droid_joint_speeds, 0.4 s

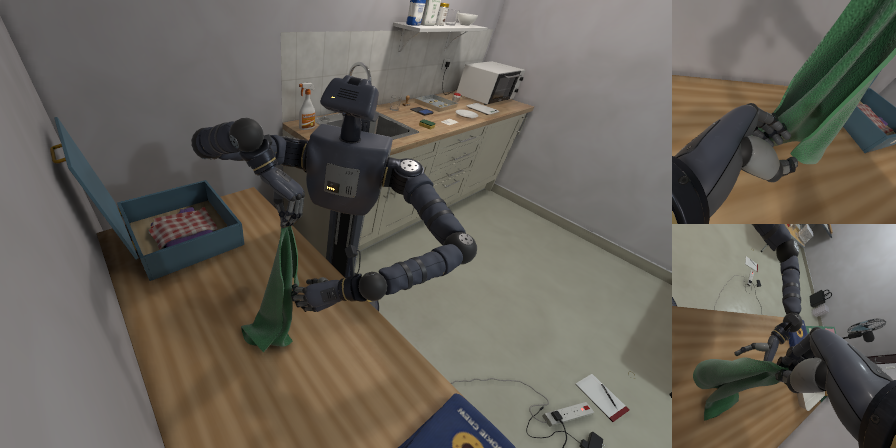R joints 112 29 -78 81 120 -81 -44, 525 -44 1192, 24 -1 -97, -16 98 -6, 0, tips 14 44 124, 22 52 126, 2 50 125, -13 47 121, -27 49 110. L joints 77 40 -84 89 131 -44 6, 527 9 968, -51 -64 -57, -79 62 0, 28, tips 15 -25 125, 21 -68 125, 4 -68 125, -13 -69 121, -28 -71 109. Torso joints 641. Base. Camera 1109 212 1690, -77 -17 -62, -28 96 9

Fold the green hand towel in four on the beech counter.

[0.00, 0.00, 0.00, 0.00, 0.00, 0.00, 0.00, 1.00, 0.000, 0.000, 0.000, 0.000, 0.000, 0.000, 0.000, 0.000, 0.000, 0.000, 0.000, 0.000, 0.000, 0.000, 0.000, -0.02, -0.04, -0.05, 0.08, -0.08, 0.13, 0.08, 0.71, 0.000, 0.000, 0.000, 0.000, 0.000, 0.000, 0.000, 0.000, 0.000, 0.000, 0.000, 0.000, 0.000, 0.000, 0.000, 0.000, 0.000, 0.000, 0.000]
